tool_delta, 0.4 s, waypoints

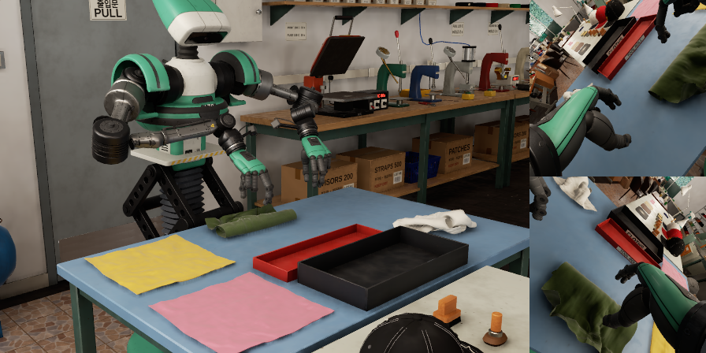R -32 460 1671, 0 100 2, 75 1 -67, 76, tips 15 1 125, 24 92 126, 7 92 126, -10 40 66, -21 39 59. L 140 455 1831, -1 100 -1, -35 1 94, 60, tips 15 -9 124, 24 -84 125, 6 -84 125, -10 -40 66, -21 -39 59. Base. Camera 555, 0 23 97, 100 1 0

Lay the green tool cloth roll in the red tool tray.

R516509506500500513500t500500500i500500500m500500500r500500500l501500500 L484498500500500489501t500500500i500500500m500500500r500499500l499500500
